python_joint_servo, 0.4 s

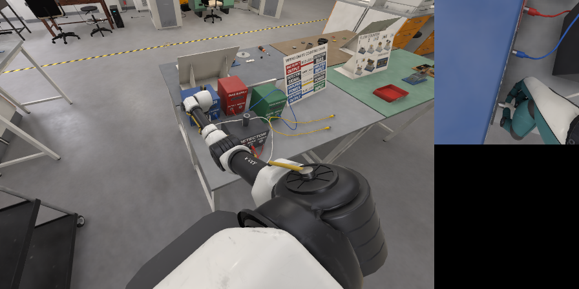R joints 44 12 48 8 -78 117, 635 -355 904, 54 45 -71, -30 -68 -67, 1, tips 16 34 106, 19 56 108, 7 45 63, -10 43 56, -22 42 51. Torso joints 441. Base. Head -38 52. Camera 50 -50 1537, 48 -38 -79, -62 -79 0
arm.servo_j([0.774, 0.214, 0.838, 0.136, -1.360, 2.049])
arm.gripper.move(0.001)
arm.move_thumb(0.016, 0.034, 0.106)
arm.move_index(0.019, 0.056, 0.108)
arm.move_middle(0.007, 0.045, 0.063)
arm.move_ring(-0.010, 0.043, 0.056)
arm.move_little(-0.022, 0.042, 0.051)
torso.move(0.441)
base.move(0.000, 0.000, 0.000)
head.move(-0.665, 0.907)

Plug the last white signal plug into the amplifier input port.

arm.servo_j([0.817, 0.212, 0.765, 0.131, -1.325, 2.038])
arm.gripper.move(0.000)
arm.move_thumb(0.020, 0.052, 0.096)
arm.move_index(0.022, 0.038, 0.096)
